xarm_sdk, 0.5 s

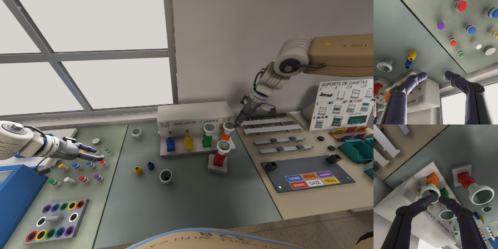R 470 -282 210, 13 17 -98, -81 59 0, 11, tips 0 -13 147, 0 14 148. L 402 313 175, 36 -28 -89, 63 78 0, 36, tips 0 27 146, 0 -26 146. Base. Head -7 45. Camera 99 -8 609, 69 -9 -72, -12 -99 0
right.set_servo_cartesian([469.8, -282.1, 209.6, -179.8, 12.6, -126.0])
right.set_gripper_position(71)
right.move_thumb(0.0, -13.4, 146.9)
right.move_index(0.0, 13.8, 148.3)
left.set_servo_cartesian([402.2, 312.7, 174.8, 179.8, 27.2, 141.2])
left.set_gripper_position(245)
left.move_thumb(0.0, 27.0, 146.2)
left.move_index(0.0, -26.0, 146.4)
base.move(0.0, 0.0, 0.0)
head.move(-7.0, 45.5)

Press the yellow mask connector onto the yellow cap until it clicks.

right.set_servo_cartesian([411.6, -308.5, 220.6, -180.1, 12.4, -126.0])
right.set_gripper_position(28)
right.move_thumb(0.0, -11.2, 145.9)
right.move_index(0.0, 10.0, 146.4)
left.set_servo_cartesian([389.4, 212.9, 106.5, 179.9, 31.3, 131.0])
left.set_gripper_position(249)
left.move_thumb(0.0, 27.1, 146.2)
left.move_index(0.0, -26.6, 147.1)
